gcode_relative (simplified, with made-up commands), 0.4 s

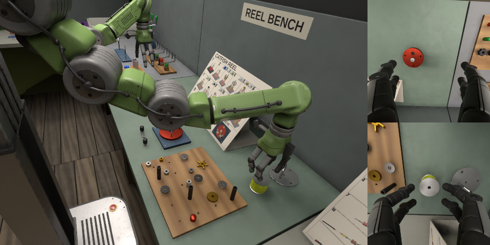R 597 -393 91, 0 1 -100, 100 5 0, 55, tips 18 -36 147, 18 36 147, -18 36 146, -18 -36 147. L 445 372 199, 0 0 -100, -1 100 0, 126, tips 18 74 147, 18 -74 147, -18 -74 147, -18 74 147. Base. Camera 140 -701 588, 38 73 -57, 90 -42 6

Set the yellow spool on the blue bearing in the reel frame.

T1 G91 G1 X0.5 Y-0.4 Z-5.2 A0.0 B0.0 C0.0 S55.8
T2 G91 G1 X-0.3 Y0.1 Z0.1
